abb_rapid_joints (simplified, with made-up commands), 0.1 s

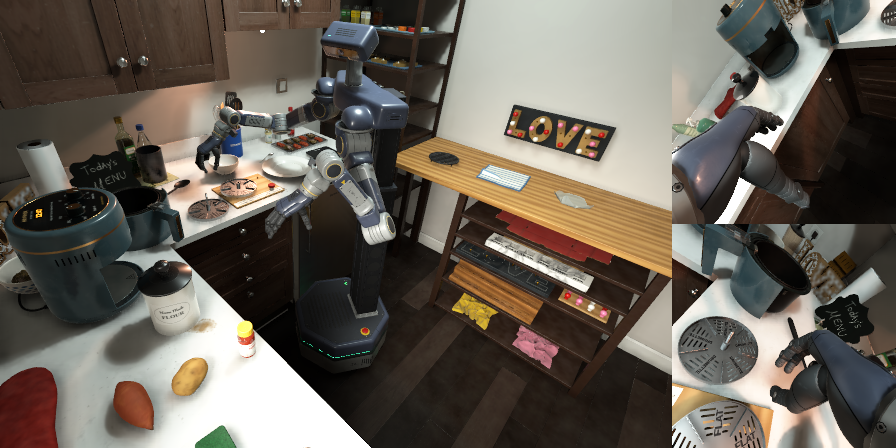R joints 45 64 -70 87 55 -68 13, 592 -184 147, 3 3 -100, 93 36 4, 26, tips 15 26 124, 24 68 126, 6 67 125, -10 40 66, -21 39 60. L joints 97 47 -46 121 65 -105 -6, 331 413 211, 0 0 -100, -100 0 0, 96, tips 15 12 123, 21 -106 124, 4 -106 125, -13 -107 122, -28 -104 102. Torso joints 680. Base. Camera 439 1274 818, -23 -79 -56, -97 25 5
T_ROB_R: MoveAbsJ [45.5,64.3,-69.8,87.3,54.7,-68.3,12.6], v10, fine, tool0;
T_ROB_R: g_MoveTo 26.1;
T_ROB_R: Set_thumb [15.1,26.4,124.2];
T_ROB_R: Set_index [24.2,67.9,125.9];
T_ROB_R: Set_middle [5.8,67.0,125.2];
T_ROB_R: Set_ring [-9.6,39.9,66.0];
T_ROB_R: Set_little [-21.1,38.7,59.9];
T_ROB_L: MoveAbsJ [97.3,46.9,-46.0,121.4,64.8,-105.4,-6.0], v10, fine, tool0;
T_ROB_L: g_MoveTo 96.0;
T_ROB_L: Set_thumb [15.0,12.0,123.1];
T_ROB_L: Set_index [21.1,-105.7,124.2];
T_ROB_L: Set_middle [4.0,-106.2,125.3];
T_ROB_L: Set_ring [-12.5,-106.9,121.6];
T_ROB_L: Set_little [-28.1,-104.4,102.2];
Set_torso [680.0];
Set_base [0.0,0.0,0.0];

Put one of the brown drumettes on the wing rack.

T_ROB_R: MoveAbsJ [51.9,62.6,-70.4,92.5,47.1,-72.1,23.9], v300, fine, tool0;
T_ROB_R: g_MoveTo 26.7;
T_ROB_R: Set_thumb [14.8,25.6,124.2];
T_ROB_R: Set_index [23.8,68.3,125.9];
T_ROB_R: Set_ring [-9.6,39.9,65.6];
T_ROB_R: Set_little [-20.8,38.6,59.9];
T_ROB_L: MoveAbsJ [97.2,47.1,-45.9,121.5,64.9,-105.5,-5.9], v20, fine, tool0;
Set_torso [679.0];
Set_base [0.0,0.1,0.0];
